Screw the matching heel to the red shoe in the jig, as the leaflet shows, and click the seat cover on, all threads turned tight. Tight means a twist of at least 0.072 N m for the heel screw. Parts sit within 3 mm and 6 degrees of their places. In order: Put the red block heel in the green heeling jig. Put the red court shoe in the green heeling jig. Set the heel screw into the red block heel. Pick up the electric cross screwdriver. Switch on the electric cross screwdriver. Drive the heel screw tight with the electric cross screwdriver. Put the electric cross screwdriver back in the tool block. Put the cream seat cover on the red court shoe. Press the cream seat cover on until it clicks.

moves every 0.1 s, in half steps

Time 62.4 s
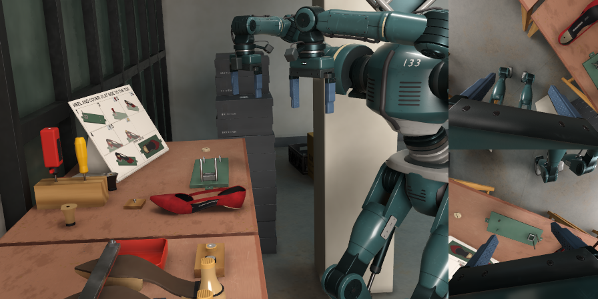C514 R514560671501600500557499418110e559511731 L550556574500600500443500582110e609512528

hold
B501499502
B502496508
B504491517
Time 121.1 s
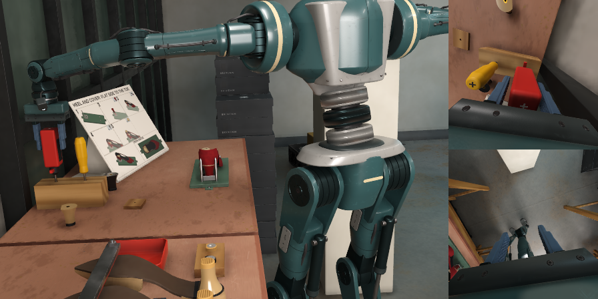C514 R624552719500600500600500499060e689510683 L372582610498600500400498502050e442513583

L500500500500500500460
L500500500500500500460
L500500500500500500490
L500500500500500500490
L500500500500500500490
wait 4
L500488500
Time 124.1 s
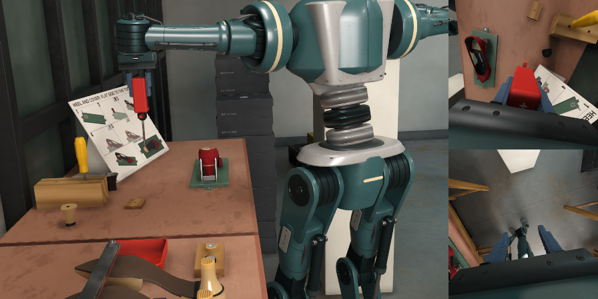C514 R623552719500600500600500499060e689510683 L434553653499600500400499502042e443506579

L626488502
L625488490499500497500e501490503
L625488480e501488503
L617490474e500492504
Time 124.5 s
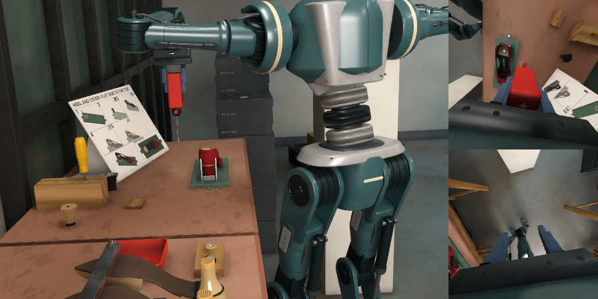C514 R623552719500600500600500499060e689511683 L458551652499600500400499502042e443505579

L605492471e499490506
L584494474
L561496481
L533506491
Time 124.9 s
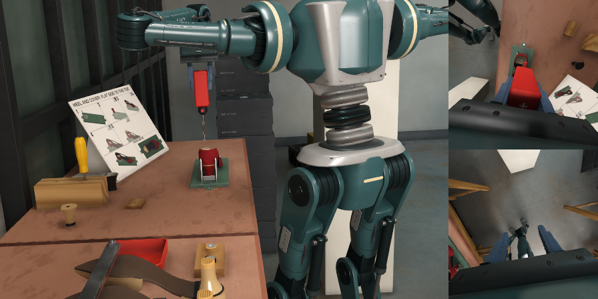C514 R623552719500600500600500499060e689511683 L480550646499600500400499502042e443503581

L514512498
L504510500
hold
hold
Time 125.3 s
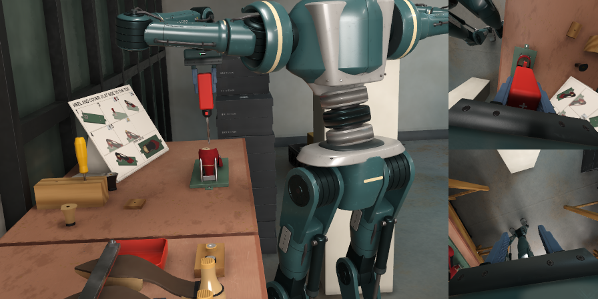C514 R623552719500600500600500499060e689511683 L482552646500600500400500502042e443503581

hold
hold
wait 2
L498508499
L497520501
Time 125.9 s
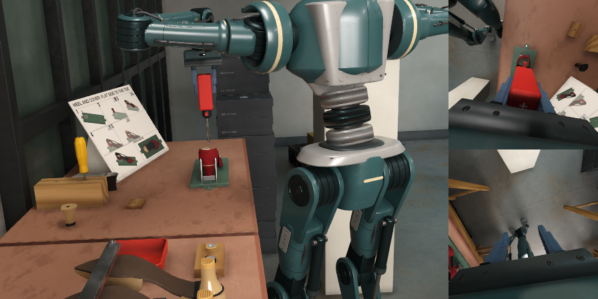C514 R623552719500600500600500499060e689511683 L481554646500600500400500502042e443503581

L496534500
L496540500
L498538499
L500532500
